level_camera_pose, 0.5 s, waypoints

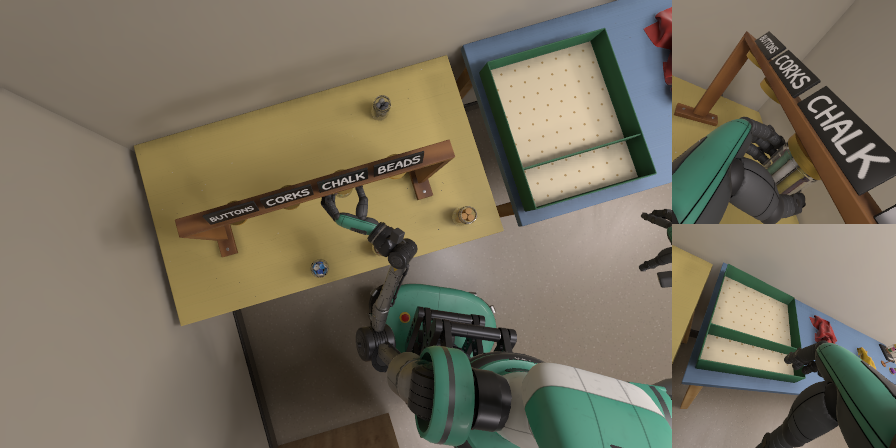R 693 895 21, 0 100 0, 14 0 99, 96, tips 15 -12 123, 21 106 124, 4 106 125, -13 107 122, -28 104 102. L 8 962 161, -21 17 96, 98 1 21, 48, tips 16 -15 124, 21 -78 125, 4 -79 126, -13 -79 122, -28 -74 109. Base. Camera 1247, -1 100 7, 100 1 0
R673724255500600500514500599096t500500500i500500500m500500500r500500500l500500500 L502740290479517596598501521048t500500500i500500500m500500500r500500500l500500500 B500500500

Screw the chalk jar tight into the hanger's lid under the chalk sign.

L502741290435518573575501566032t499480496i499513498m500508498r500503500l501500500
